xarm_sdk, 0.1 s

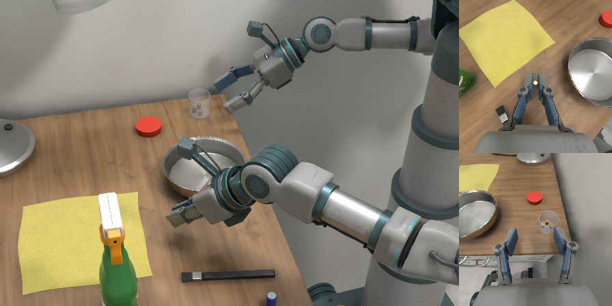R 315 -279 57, 86 -4 -52, -5 -100 0, 67. L 480 11 51, 49 -50 -71, -72 -70 0, 8. Camera 664 823 870, -24 -73 -64, -96 29 2
right.set_servo_cartesian([315.3, -279.5, 57.1, 179.6, -58.9, -2.3])
right.set_gripper_position(598)
left.set_servo_cartesian([480.5, 10.6, 50.8, 179.9, -44.8, -45.6])
left.set_gripper_position(72)

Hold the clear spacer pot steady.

left.set_servo_cartesian([480.5, 10.8, 64.5, 179.9, -44.8, -45.7])
left.set_gripper_position(71)
